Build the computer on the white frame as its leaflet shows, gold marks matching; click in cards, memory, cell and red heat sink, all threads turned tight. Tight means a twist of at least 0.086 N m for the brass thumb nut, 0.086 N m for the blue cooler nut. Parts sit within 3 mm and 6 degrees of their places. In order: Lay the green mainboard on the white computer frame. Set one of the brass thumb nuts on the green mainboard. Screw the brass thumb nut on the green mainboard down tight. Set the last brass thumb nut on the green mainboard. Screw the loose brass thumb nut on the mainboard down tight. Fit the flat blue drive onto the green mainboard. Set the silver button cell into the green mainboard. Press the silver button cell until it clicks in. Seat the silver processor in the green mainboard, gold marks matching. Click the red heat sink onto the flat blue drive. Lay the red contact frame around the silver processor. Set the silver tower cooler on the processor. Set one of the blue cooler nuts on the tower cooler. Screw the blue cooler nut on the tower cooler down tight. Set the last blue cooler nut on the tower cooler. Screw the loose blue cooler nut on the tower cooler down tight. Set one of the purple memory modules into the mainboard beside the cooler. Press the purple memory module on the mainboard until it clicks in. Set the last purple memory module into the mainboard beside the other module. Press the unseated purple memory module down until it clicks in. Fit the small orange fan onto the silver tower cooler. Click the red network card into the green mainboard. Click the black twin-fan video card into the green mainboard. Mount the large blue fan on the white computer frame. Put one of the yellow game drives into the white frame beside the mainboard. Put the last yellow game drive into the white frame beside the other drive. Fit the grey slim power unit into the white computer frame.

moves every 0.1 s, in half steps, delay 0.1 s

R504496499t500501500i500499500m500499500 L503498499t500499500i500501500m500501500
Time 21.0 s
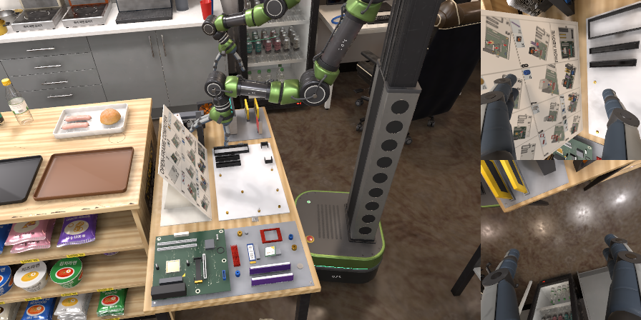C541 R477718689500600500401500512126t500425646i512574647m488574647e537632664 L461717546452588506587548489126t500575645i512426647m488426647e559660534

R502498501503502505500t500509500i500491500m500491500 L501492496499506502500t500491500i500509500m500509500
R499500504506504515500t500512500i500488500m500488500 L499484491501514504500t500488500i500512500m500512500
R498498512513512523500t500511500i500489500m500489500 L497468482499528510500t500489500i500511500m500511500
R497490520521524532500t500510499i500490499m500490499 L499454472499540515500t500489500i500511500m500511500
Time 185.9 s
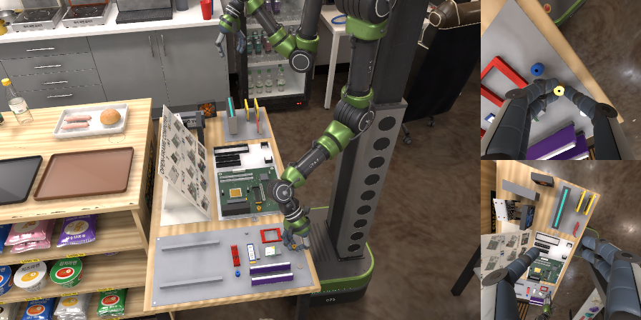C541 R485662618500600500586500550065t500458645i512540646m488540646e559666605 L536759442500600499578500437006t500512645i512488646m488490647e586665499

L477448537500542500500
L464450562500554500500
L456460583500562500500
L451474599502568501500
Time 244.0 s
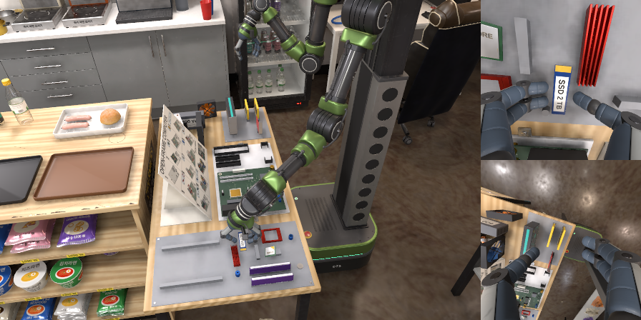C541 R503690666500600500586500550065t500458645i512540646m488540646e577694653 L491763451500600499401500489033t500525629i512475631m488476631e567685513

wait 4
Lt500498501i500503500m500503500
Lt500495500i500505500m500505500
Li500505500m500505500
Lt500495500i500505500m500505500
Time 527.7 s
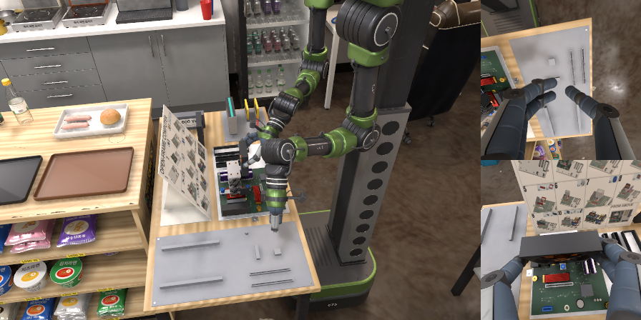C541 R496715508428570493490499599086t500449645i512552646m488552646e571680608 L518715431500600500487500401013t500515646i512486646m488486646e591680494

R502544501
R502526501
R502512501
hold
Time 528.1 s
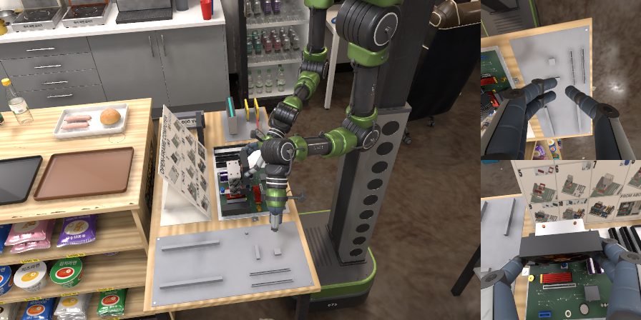C541 R497724508429570492489500599086t500449645i512552646m488552646e571680608 L518715431500600500487500401013t500515646i512486646m488486646e591680494

hold
hold
hold
R499500502500498500500
R494500501
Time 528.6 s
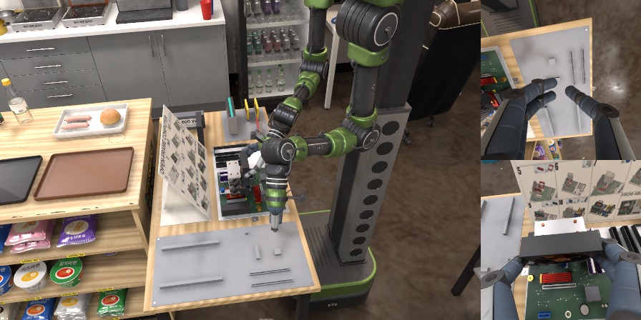C541 R497725508429570492489500599086t500449645i512552646m488552646e571680608 L518715431500600500487500401013t500515646i512486646m488486646e591680494

R492502502
R494506501500498500500
R497508501
R502512501
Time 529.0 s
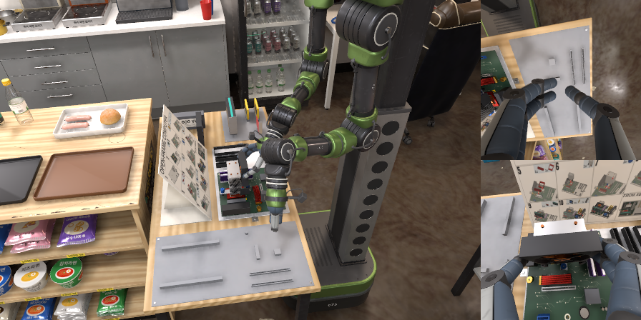C541 R495725508429570491488500599086t500449645i512552646m488552646e571680607 L518715431500600500487500401013t500515646i512486646m488486646e591680494

R502512501
R502512501
R502512501
R502512501
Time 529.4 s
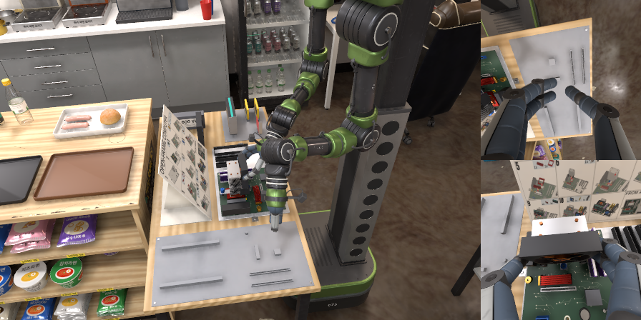C541 R495728508429570491487500599086t500449645i512552646m488552646e571680607 L518715431500600500487500401013t500515646i512486646m488486646e591680494

R502514501
R502514501
R502512501
R502512501
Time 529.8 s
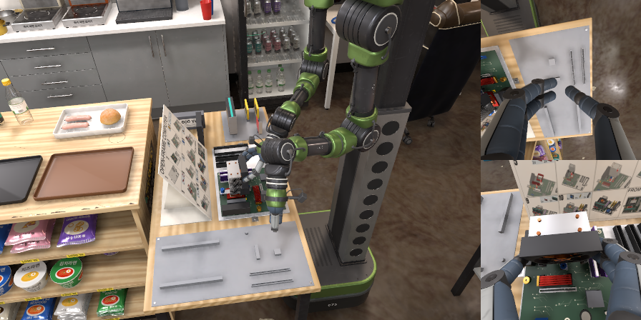C541 R495730508429570491487500599086t500449645i512552646m488552646e571680607 L518715431500600500487500401013t500515646i512486646m488486646e591680494

R502512501
R502514501
R502512501
R502508501
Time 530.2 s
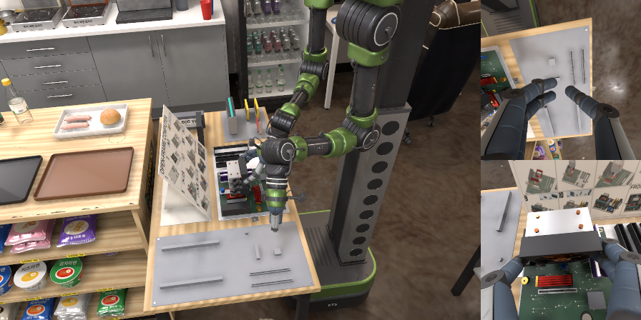C541 R495732508429570491487500599086t500449645i512552646m488552646e571680606 L518715431500600500487500401013t500515646i512486646m488486646e591680494

R503506502
R503504502
R503504502
R502504501
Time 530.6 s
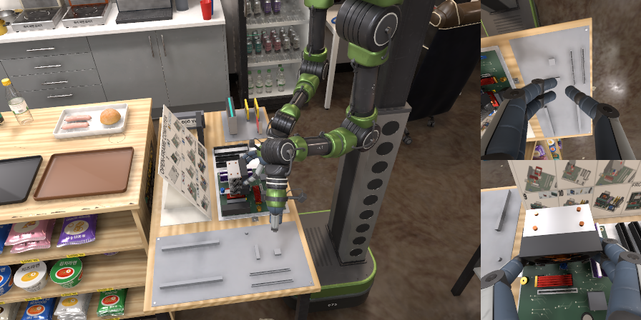C541 R495734508429570491487500599086t500449645i512552646m488552646e571680606 L518715431500600500487500401013t500515646i512486646m488486646e591680494

R502504501
R502504501
hold
R502498501
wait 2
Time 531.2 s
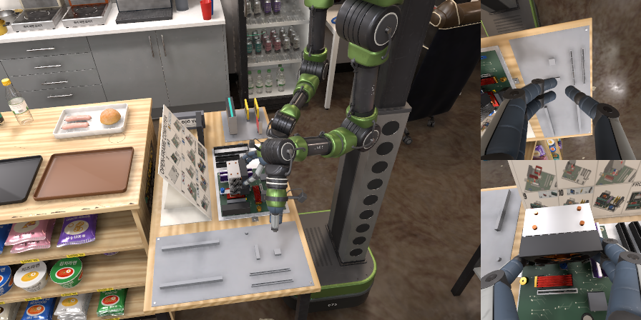C541 R495734508429570491487500599086t500449645i512552646m488552646e571680606 L518715431500600500487500401013t500515646i512486646m488486646e591680494

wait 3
Rt500527498i500477499m500477499
Rt500511500i500490500m500490500
Rt500499500i500501500m500501500
Rt500498500i500502500m500502500
Rt500498500i500503500m500503500
Rt500497500i500504500m500504500
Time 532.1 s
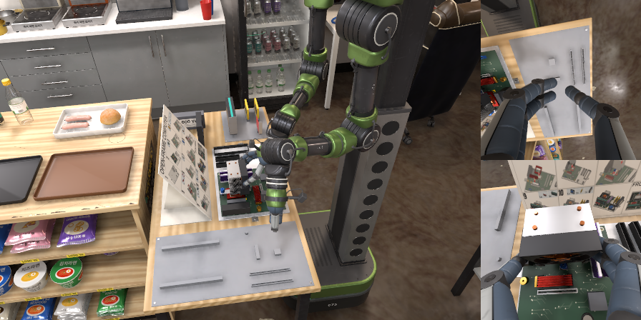C541 R495734508429570491487500599091t500446645i512554646m488554646e571680606 L518715431500600500487500401013t500515646i512486646m488486646e591680494

Rt500492500i500507500m500506500
Rt500494500i500504500m500504500
hold
hold
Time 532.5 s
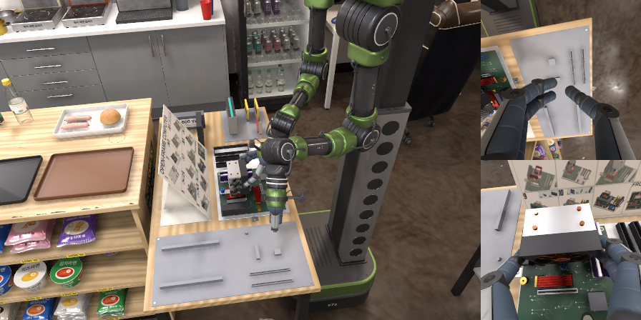C541 R495734508429570491487500599102t500440645i512559646m488559646e571680606 L518715431500600500487500401013t500515646i512486646m488486646e591680494

hold
R502492501
R502482501
R503468502
R503456502
R502450501
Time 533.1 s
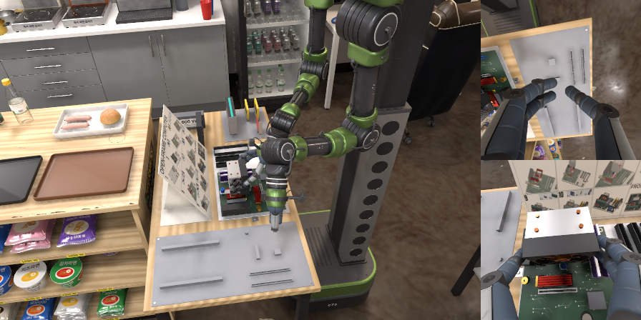C541 R495732508429570491487500599102t500440645i512559646m488559646e571680607 L518715431500600500487500401013t500515646i512486646m488486646e591680494

R502452501
R501462503
R502472501
hold
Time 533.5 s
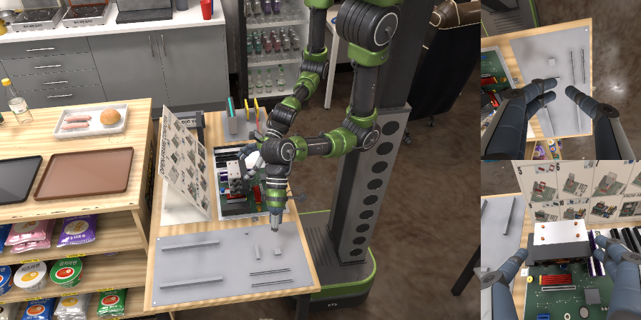C541 R495724508429570491487500599102t500440645i512559646m488559646e572680607 L518715431500600500487500401013t500515646i512486646m488486646e591680494

R502492501
hold
hold
hold
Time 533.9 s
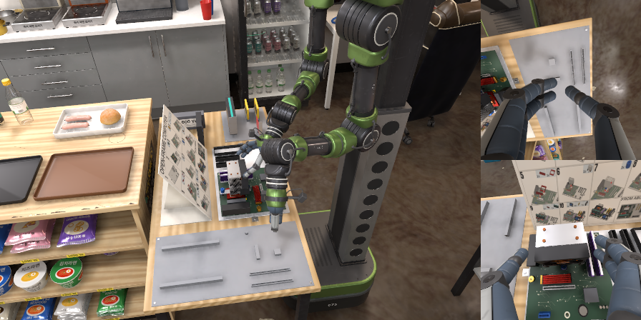C541 R495722508429570491487500599102t500440645i512559646m488559646e572680607 L518715431500600500487500401013t500515646i512486646m488486646e591680494

hold
hold
R501500503
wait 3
R501488510498502499500
R500478523496506495500
R496474552496512491500
R494478578498520485500
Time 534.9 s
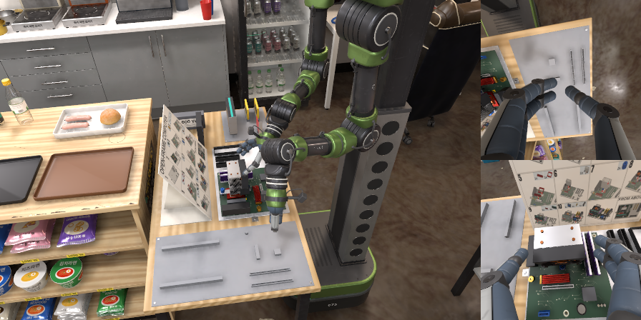C541 R495720510430571491489501599102t500440645i512559646m488559646e572680608 L518715431500600500487500401013t500515646i512486646m488486646e591680494

R492484603499526476500
R491488621499532471500
R489490632500536469500
R490492635498538468500
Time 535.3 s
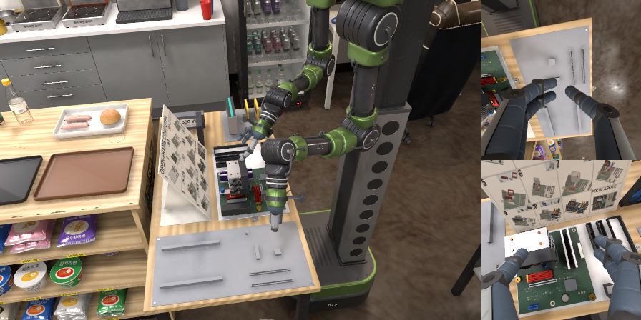C541 R493718527440580500504503600102t500440645i512559646m488559646e578679613 L518715431500600500487500401013t500515646i512486646m488486646e591680494

R489494636497540470500
R487494635496544469500
R487494635495546471500
R487494635493548470500
